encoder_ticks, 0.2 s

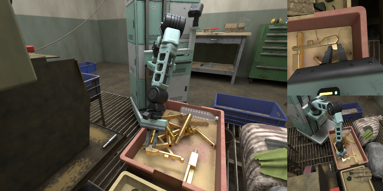R joints 13 62 -15 94 136 7 63, 797 -399 74, 41 -28 -87, -57 -82 0, 19. Torso joints 354. Camera 1241 -556 538, -87 25 -42, 28 96 -1
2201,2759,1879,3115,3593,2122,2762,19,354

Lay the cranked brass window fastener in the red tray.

2168,2817,1831,3096,3628,2177,2769,0,354
